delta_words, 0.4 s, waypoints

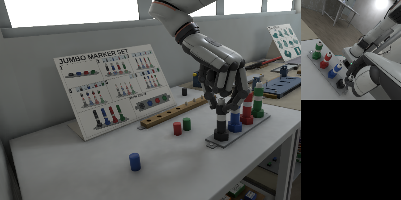R 173 204 522, 1 100 1, 80 0 -60, 17, tips 21 47 176, 33 85 178, 9 85 177, -14 61 80, -31 59 72. Base. Camera 1167, -3 32 95, 100 10 0

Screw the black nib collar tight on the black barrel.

R right 1 down 1 away 1 tipnear 1 cw 42 tipleft 1 close 15t503518495i498489496m500492497r500500500l501500501 B500500500
